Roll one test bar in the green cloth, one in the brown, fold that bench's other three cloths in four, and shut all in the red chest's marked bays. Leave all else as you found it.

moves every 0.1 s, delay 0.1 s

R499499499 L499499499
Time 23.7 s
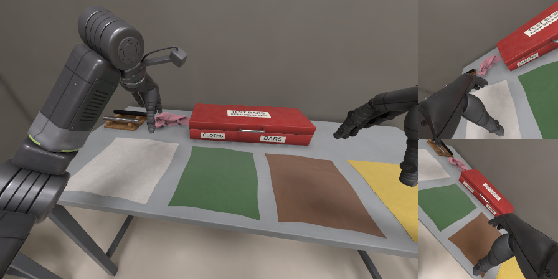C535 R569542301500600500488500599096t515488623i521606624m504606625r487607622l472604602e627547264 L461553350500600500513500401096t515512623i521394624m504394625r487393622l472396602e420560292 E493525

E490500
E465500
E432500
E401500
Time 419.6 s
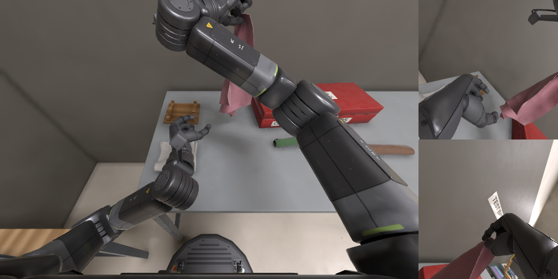C550 R519529376561559553528421555000t511546622i522551625m506545563r490543556l478542551e550554314 L491583335560521577579500439032t515485624i515421625m507457574r490460566l479461559e423622270 E500549

hold
hold
hold
L500499499
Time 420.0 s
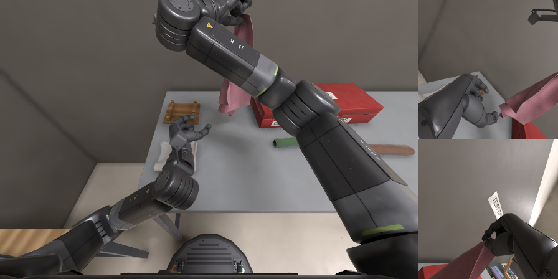C550 R519529376561559553528421555000t511546622i522551625m506545563r490543556l478542551e550554314 L491583335560521577579500439032t515485624i515421625m507457574r490460566l479461559e423622270 E500549

hold
hold
hold
hold
hold
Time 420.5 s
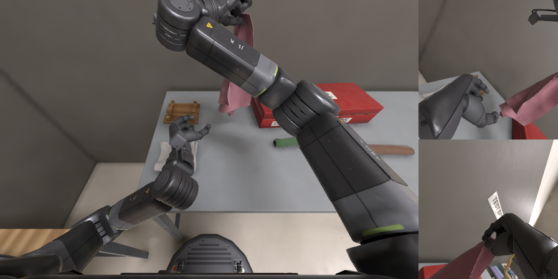C550 R519529376561559553528421555000t511546622i522551625m506545563r490543556l478542551e550554314 L491583335560521577579500439032t515485624i515421625m507457574r490460566l479461559e423622270 E500549

hold
hold
hold
L502499499i500501500
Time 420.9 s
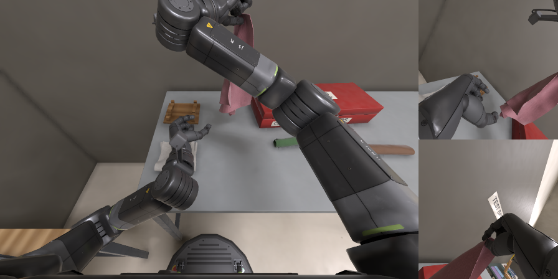C550 R519529376561559553528421555000t511546622i522551625m506545563r490543556l478542551e550554314 L491583335560521577579500439032t515485624i515421625m507457574r490460566l479461559e423622270 E500549

L505498501499499501500
L509495503498499501500t500499500
L516492506497498502500
L522491510495496504500t500498500i500501500e537493522
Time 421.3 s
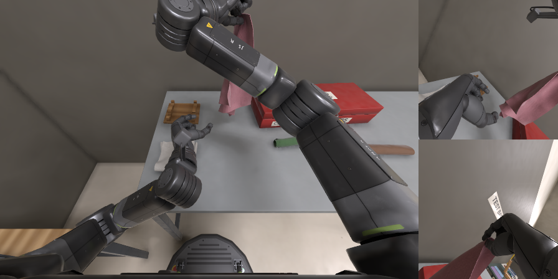C550 R519529376561559553528421555000t511546622i522551625m506545563r490543556l478542551e550554314 L493583336559523577580500439031t515485624i515422625m507457574r490460566l479461559e427622271 E500549

L527489511494495505500t500496500i500505500e544489525
L528488511494495505500t500498500i500502500e545486524
L527489511494495504500t501495500i501505500r500500499e541484521
L524490510494495503500t500501500i500501500r500501500e533480521
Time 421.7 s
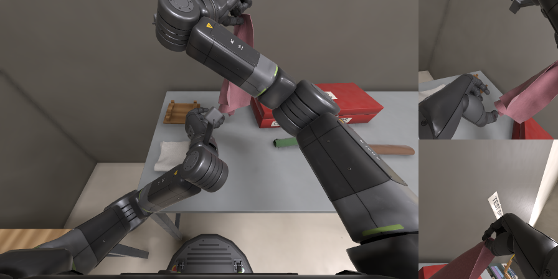C550 R519529376561559553528421555000t511546622i522551625m506545563r490543556l478542551e549554314 L503579341552533579583500445027t515482624i515425625m507457574r490460566l479461559e444618281 E500549

L518491507496497503500t500500501i500499500e521481519
L511494504497498502500t500501500e512486514
L505497501e505493507
Lr500499500
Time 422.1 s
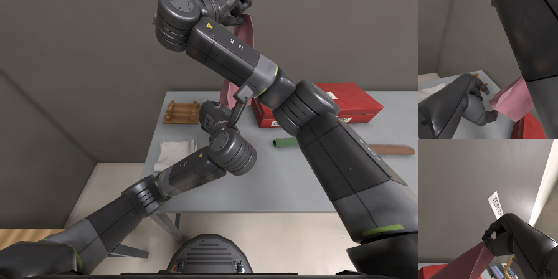C551 R519529376561559553528421555000t511546622i522551625m506545563r490543556l478542551e549554314 L511576344546540579586500450026t515482625i515425625m507457574r490460566l479461559e454610289 E500549

hold
hold
hold
hold
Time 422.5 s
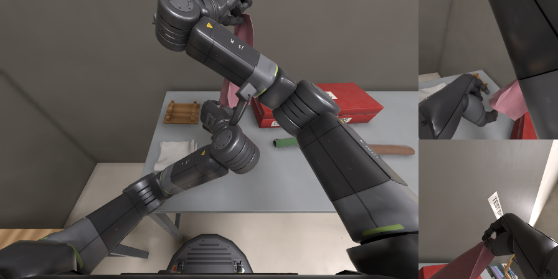C550 R519529376561559553528421555000t511546622i522551625m506545563r490543556l478542551e549554314 L512576345546540579586500450026t515482624i515424625m507457574r490460566l479461559e455610289 E500549

L499499500
hold
L499499500
hold
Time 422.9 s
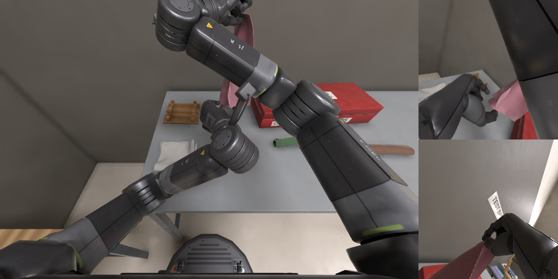C551 R519529376561559553528421555000t511546622i522551625m506545563r490543556l478542551e549554314 L511576345546541579586500450026t515482624i515424625m507457574r490460566l479461559e454610289 E500549

hold
hold
hold
hold
L500500499503501500500e493500501
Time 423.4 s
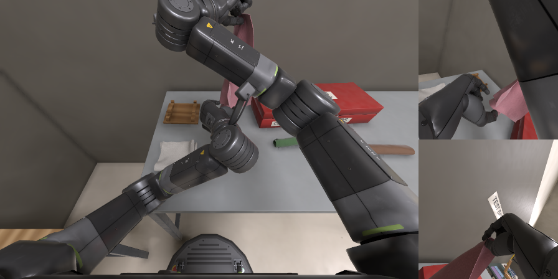C551 R519529376561559553528421555000t511546622i522551625m506545563r490543556l478542551e549554314 L511576345546541579586500450026t515482624i515424625m507457574r490460566l479461559e454610289 E500549

L500501500507502499500e485501502
L500503501510503498500
L500504502512504497500
L501504502511504498500
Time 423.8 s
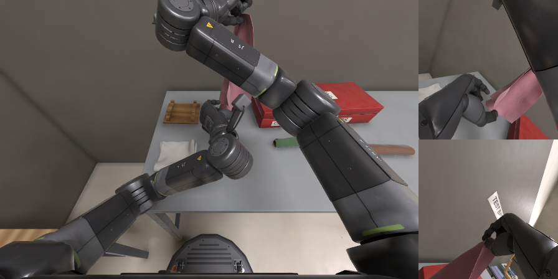C551 R519529376561559553528421555000t511546622i522551625m506545563r490543556l478542551e549554314 L512577346549531581585504447026t515482624i515424625m507457574r490460566l479461559e449611289 E500549

L501504502509504499500
L501504506507503500500e484500499
L501504509505503501500i500501500e488497502
L502503512503502501500e492497503
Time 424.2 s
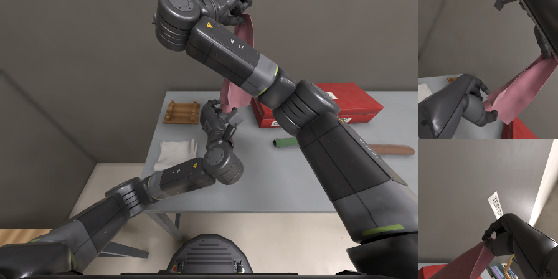C550 R519529376561559553528421555000t511546622i522551625m506545563r490543556l478542551e549554314 L512579348554520582582510444026t515482624i515424625m507457574r490460566l479461559e442613288 E500549

L502503515502502500500e495497503
L503502515502501500500t500499500e496497503
L502503514502501501500
L502502510
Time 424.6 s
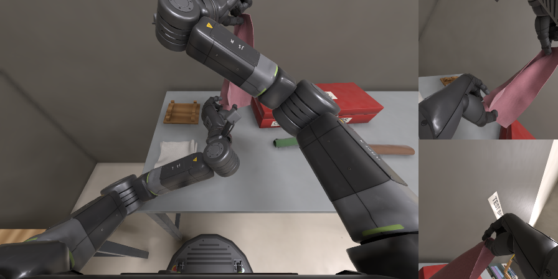C551 R519529376561559553528421555000t511546622i522551625m506545563r490543556l478542551e549554314 L513580355556517581581512442025t515481624i515425625m507457574r490460566l479461559e439611289 E500549

L501501507
hold
hold
hold
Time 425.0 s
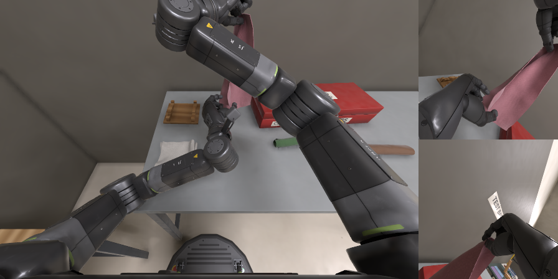C551 R519529376561559553528421555000t511546622i522551625m506545563r490543556l478542551e549554314 L514581358556517581580513442025t515481624i515425625m507457574r490460566l479461559e439611289 E500549

L500499499
Lt500498500i500503500
L500499499501500500500t500496500i500505500
Lt500496500i500505500
Lt500496500i500505500
Lt500497500i500505500
